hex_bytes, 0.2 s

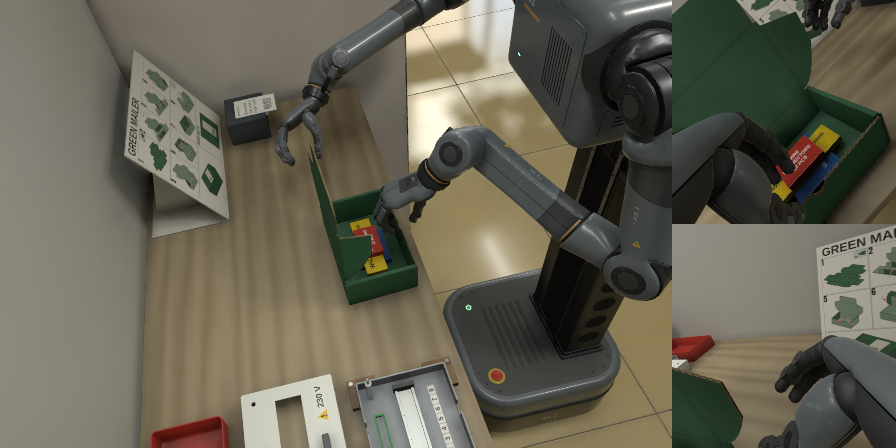R -174 833 921, 17 61 -77, -97 -3 -23, 45, tips 17 16 124, 26 77 125, 6 77 125, -15 78 121. L 34 857 732, 0 100 1, 100 0 -1, 29, tips 17 -24 123, 26 -70 124, 6 -70 124, -15 -71 121. Base. Camera 1776, -9 76 64, 99 12 0

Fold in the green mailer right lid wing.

84E9A38E37EE9927ED8728008008008008008008008008008008008008E87D08457E47FD66EB1A800800800800800800800800800800800800800800800
